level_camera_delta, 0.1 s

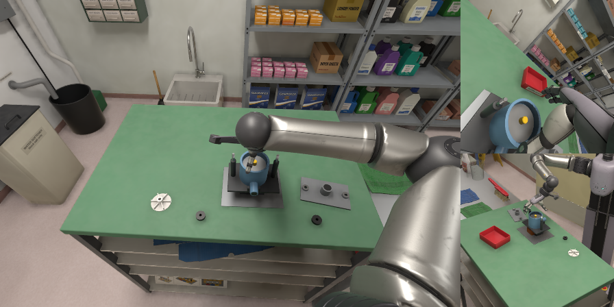R 67 462 410, 0 100 0, 36 0 93, 81, tips 13 -23 96, 18 103 96, 3 104 96, -10 102 95. Base. Head -22 48. Camera 615, 0 74 67, 100 0 0

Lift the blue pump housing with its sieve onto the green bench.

R500529500t500501501i500496502m500496503r500497502 B500500500
